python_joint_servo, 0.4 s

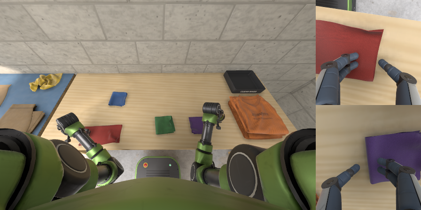R joints 14 -6 121 -42 -100 -117, 396 -384 38, 0 -5 -100, 1 100 -5, 40, tips 0 -29 145, 12 29 146, -12 28 146. L joints 47 -2 116 -25 -88 -138, 320 531 23, 0 -7 -100, -6 100 -7, 46, tips 0 32 146, 12 -31 147, -12 -31 147. Torso joints 580. Base. Head 0 58. Camera 101 1 772, 53 0 -85, 0 -100 0
right.servo_j([0.251, -0.100, 2.114, -0.735, -1.738, -2.046])
right.gripper.move(0.040)
right.move_thumb(0.000, -0.029, 0.145)
right.move_index(0.012, 0.029, 0.146)
right.move_middle(-0.012, 0.028, 0.146)
left.servo_j([0.813, -0.036, 2.028, -0.441, -1.535, -2.414])
left.gripper.move(0.046)
left.move_thumb(0.000, 0.032, 0.146)
left.move_index(0.012, -0.031, 0.147)
left.move_middle(-0.012, -0.031, 0.147)
torso.move(0.580)
base.move(0.000, 0.000, 0.000)
head.move(0.000, 1.011)

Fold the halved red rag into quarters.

right.servo_j([0.303, -0.075, 2.121, -0.607, -1.786, -2.093])
right.gripper.move(0.039)
right.move_index(0.012, 0.027, 0.146)
left.servo_j([0.815, -0.040, 2.006, -0.437, -1.516, -2.405])
left.gripper.move(0.047)
left.move_thumb(0.000, 0.033, 0.146)
left.move_index(0.012, -0.030, 0.147)
